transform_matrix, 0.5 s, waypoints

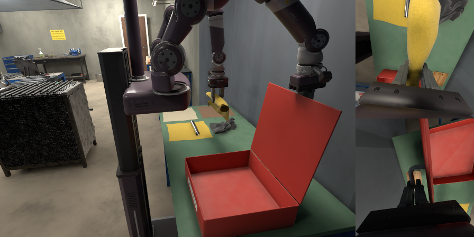R 512 -283 368, 10 1 -100, -100 0 -10, 10. L 331 112 286, -1 0 -100, 100 -2 -1, 33. Base. Camera 3 -874 631, 10 91 -40, 99 -13 -4
right matrix: 0.003 -0.995 0.096 0.512 -1.000 -0.002 0.008 -0.283 -0.007 -0.096 -0.995 0.368; gripper: 0.010
left matrix: 0.015 1.000 -0.007 0.331 1.000 -0.015 0.004 0.112 0.004 -0.007 -1.000 0.286; gripper: 0.033
base: 0.000 0.000 0.000

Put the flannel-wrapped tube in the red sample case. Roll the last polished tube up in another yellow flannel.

right matrix: 0.011 -0.996 0.093 0.513 -1.000 -0.010 0.009 -0.282 -0.008 -0.094 -0.996 0.367; gripper: 0.022
left matrix: 0.015 1.000 -0.007 0.331 1.000 -0.015 0.004 0.113 0.004 -0.007 -1.000 0.287; gripper: 0.023
